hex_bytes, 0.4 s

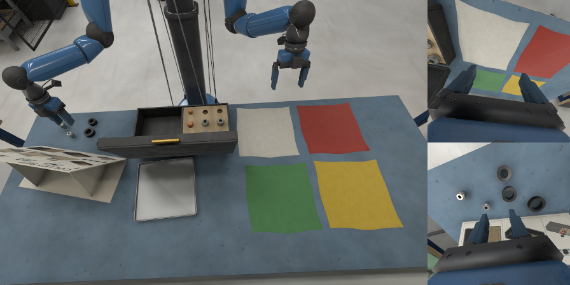R -662 667 459, 0 100 -10, 100 -1 -8, 45. L 258 564 535, 3 94 -34, 100 0 8, 94. Base. Camera 788, -3 89 46, 100 4 0

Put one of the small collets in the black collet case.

80F634AA37F381882885D800800800800800800003800800800
